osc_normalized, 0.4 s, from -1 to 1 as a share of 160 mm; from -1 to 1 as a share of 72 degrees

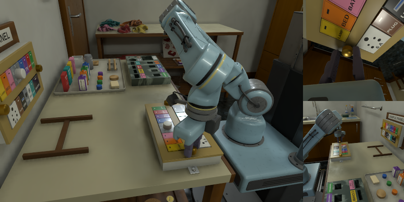R 391 243 56, 0 0 -100, -77 -64 0, 29. Camera 576 600 388, -17 -86 -48, -98 19 2

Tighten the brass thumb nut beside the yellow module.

[0.049, -0.025, 0.000, -0.001, -0.001, 0.572, 0.20]
